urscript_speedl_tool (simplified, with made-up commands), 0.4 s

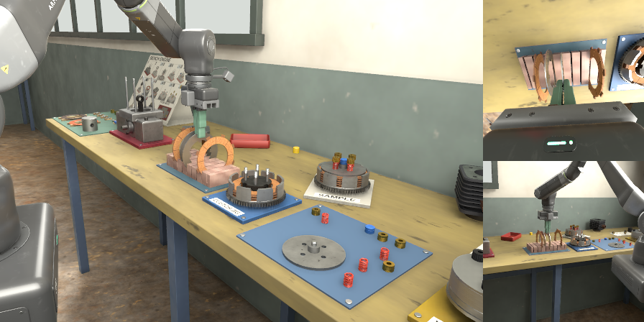R -106 248 1000, 0 100 0, 62 0 -78, 2. Base. Camera 360, 0 31 95, 100 -2 0

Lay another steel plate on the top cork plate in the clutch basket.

speedl(in_tool([0.001, -0.001, -0.043, 0.00, 0.00, 0.00]), a=5)
rq_move(254)
set_base([0.000, 0.000, 0.000])
